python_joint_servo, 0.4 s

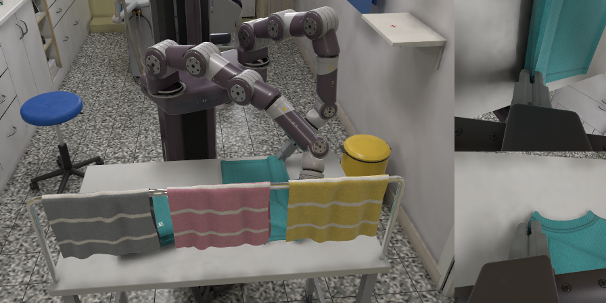R joints -22 79 17 30 -57 55 80, 669 -105 831, 44 -55 -71, -47 -81 34, 5. L joints 3 63 -3 113 -118 -44 90, 376 67 828, -22 -62 -75, -38 -66 65, 4. Torso joints 721. Base. Camera 1277 -783 1696, -68 47 -57, 57 82 -1
right.servo_j([-0.386, 1.385, 0.293, 0.527, -0.989, 0.952, 1.392])
right.gripper.move(0.005)
left.servo_j([0.045, 1.106, -0.044, 1.970, -2.056, -0.762, 1.573])
left.gripper.move(0.004)
torso.move(0.721)
base.move(0.000, 0.000, 0.000)

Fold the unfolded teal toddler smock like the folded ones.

right.servo_j([-0.386, 1.388, 0.290, 0.525, -0.987, 0.954, 1.389])
right.gripper.move(0.015)
left.servo_j([0.048, 1.106, -0.044, 1.969, -2.060, -0.764, 1.575])
left.gripper.move(0.019)
